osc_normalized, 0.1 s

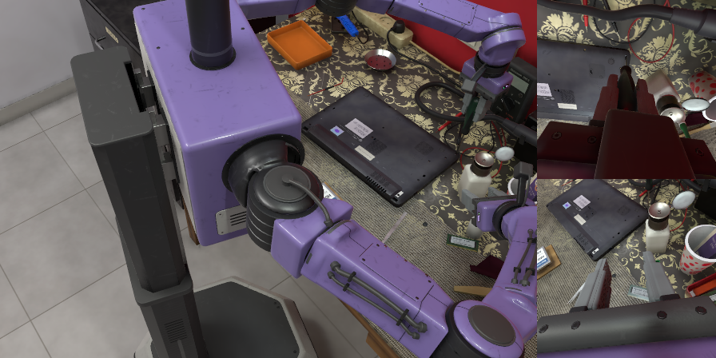R 511 -168 178, 20 79 -58, 97 -24 0, 42. L 643 54 159, 0 0 -100, 30 -95 0, 23. Base. Camera -107 -685 1096, 21 59 -78, 94 -34 -1

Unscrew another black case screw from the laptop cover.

[0.000, 0.000, 0.000, 0.000, 0.000, 0.000, 0.11, -0.008, 0.008, 0.000, 0.002, 0.000, 0.360, 0.99, 0.000, 0.000, 0.000]
